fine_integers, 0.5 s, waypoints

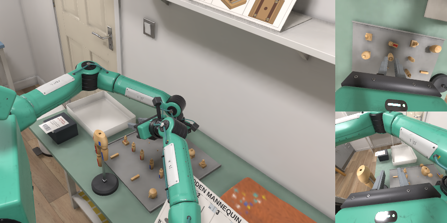R 520 202 1083, -30 85 -42, 94 33 -1, 36. L 702 192 895, 6 -19 -98, -96 -29 0, 20. Base. Camera 247 -639 1795, 34 73 -60, 92 -39 5
52028,20213,108308,-12147,-17030,-7644,3600,70223,19202,89541,24141,-17978,2490,1991,0,0,0

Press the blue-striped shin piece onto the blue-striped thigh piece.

52027,20231,108308,-12146,-17028,-7642,3600,70192,19265,87010,24121,-17962,2627,1991,5,11,0
